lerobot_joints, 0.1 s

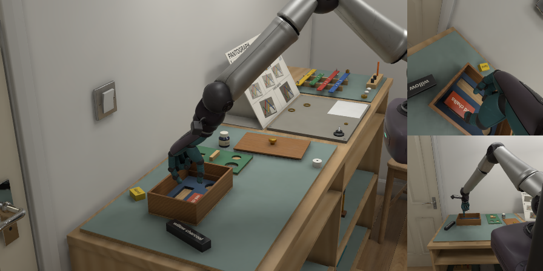R joints -14 55 16 78 -49 31 63, 635 235 103, -17 2 -98, 98 -7 -18, 26, tips 15 19 125, 15 75 125, 6 44 70, -10 40 62, -22 40 56. Torso joints 799. Base. Camera 266 1434 768, 24 -88 -40, -97 -26 -2
{"j1.pos": -14.2, "j2.pos": 55.0, "j3.pos": 15.6, "j4.pos": 77.9, "j5.pos": -48.7, "j6.pos": 31.2, "j7.pos": 63.5, "grip.pos": 27, "thumb_x.pos": 14.7, "thumb_y.pos": 18.6, "thumb_z.pos": 124.6, "index_x.pos": 14.9, "index_y.pos": 74.5, "index_z.pos": 125.2, "middle_x.pos": 6.3, "middle_y.pos": 44.4, "middle_z.pos": 70.2, "ring_x.pos": -10.1, "ring_y.pos": 40.1, "ring_z.pos": 61.6, "little_x.pos": -21.8, "little_y.pos": 40.1, "little_z.pos": 55.7, "t1.pos": 799.5, "forward.pos": 0.0, "left.pos": 0.0, "turn_left.pos": 0.0}

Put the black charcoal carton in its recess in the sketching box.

{"j1.pos": -10.6, "j2.pos": 53.1, "j3.pos": 20.1, "j4.pos": 80.2, "j5.pos": -50.0, "j6.pos": 27.1, "j7.pos": 53.3, "grip.pos": 27, "thumb_x.pos": 14.8, "thumb_y.pos": 18.3, "thumb_z.pos": 124.6, "index_x.pos": 15.0, "index_y.pos": 75.0, "index_z.pos": 125.2, "middle_x.pos": 6.3, "middle_y.pos": 43.4, "middle_z.pos": 73.5, "ring_x.pos": -10.1, "ring_y.pos": 40.1, "ring_z.pos": 65.3, "little_x.pos": -20.8, "little_y.pos": 39.2, "little_z.pos": 58.4, "t1.pos": 799.4, "forward.pos": 0.0, "left.pos": 0.0, "turn_left.pos": 0.0}
